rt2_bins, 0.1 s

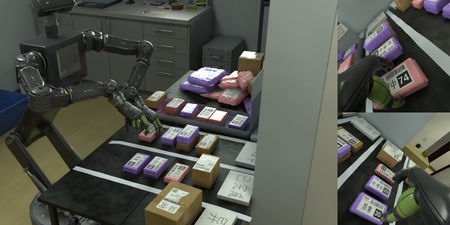R 552 -132 186, 7 1 -100, 100 2 8, 84, tips 14 -3 125, 23 97 125, 7 96 125, -10 40 66, -21 39 59. L 467 132 22, 7 1 -100, -100 -2 -7, 64, tips 14 -6 124, 24 -85 125, 6 -86 125, -10 -43 56, -22 -41 51. Base. Camera 1411 -1485 1073, -41 79 -45, 89 45 -2

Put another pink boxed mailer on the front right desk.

0 128 128 128 128 128 128 31 128 128 128 128 128 128 128 128 128 128 128 128 128 128 128 128 128 130 128 128 128 125 127 138 130 128 123 129 128 123 129 128 128 128 128 128 128 128 128 128
